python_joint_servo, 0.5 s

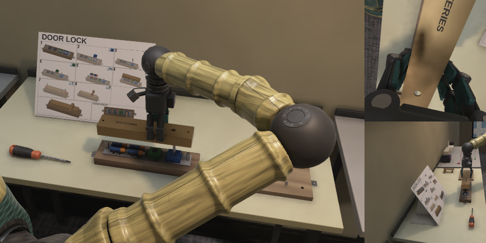R joints 135 51 53 118 -67 -78 -41, 628 -238 147, 1 0 -100, 99 13 1, 57. Torso joints 520. Base. Camera -261 -536 910, 76 19 -62, 28 -96 5
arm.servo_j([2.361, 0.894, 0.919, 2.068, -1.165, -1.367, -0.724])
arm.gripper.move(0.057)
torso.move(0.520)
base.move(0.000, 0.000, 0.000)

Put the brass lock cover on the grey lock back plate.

arm.servo_j([2.313, 0.904, 0.888, 2.090, -1.224, -1.311, -0.710])
arm.gripper.move(0.047)
